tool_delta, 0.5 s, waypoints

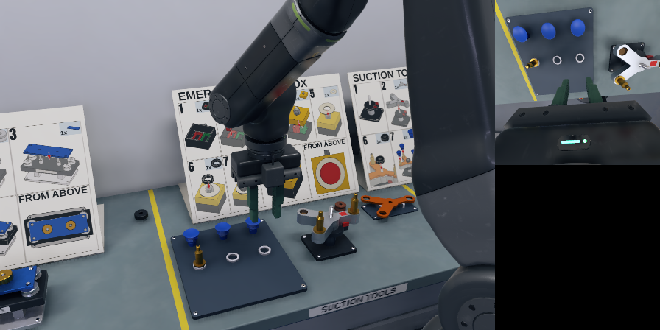R 28 427 642, 0 100 1, 95 -1 31, 33. Base. Camera 548, 0 46 89, 100 1 0

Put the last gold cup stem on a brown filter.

R526378538501500500500 B500500500
